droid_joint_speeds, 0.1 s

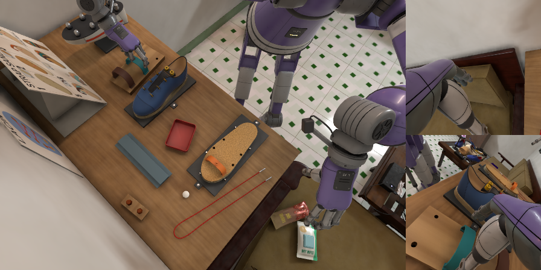R joints 65 119 -104 85 -11 65 38, 102 -564 85, 0 0 -100, 48 88 0, 96, tips 15 -11 124, 23 99 126, 6 104 125, -10 40 66. L joints 110 14 -71 86 -132 92 -116, 598 -26 260, 0 0 -100, -100 0 0, 96, tips 15 12 123, 21 -106 124, 4 -106 125, -13 -107 122. Torso joints 432. Base. Camera 701 -291 814, -39 1 -92, -8 100 5

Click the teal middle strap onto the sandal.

[0.08, -0.22, -0.23, -0.13, 0.11, -0.12, -0.15, 0.00, 0.000, 0.000, 0.000, 0.000, 0.000, 0.000, 0.000, 0.000, 0.000, 0.000, 0.000, 0.000, 0.00, 0.01, 0.00, 0.02, 0.00, 0.00, 0.00, 0.00, 0.000, 0.000, 0.000, 0.000, 0.000, 0.000, 0.000, 0.000, 0.000, 0.000, 0.000, 0.000, 0.000, 0.000, 0.000, 0.00]
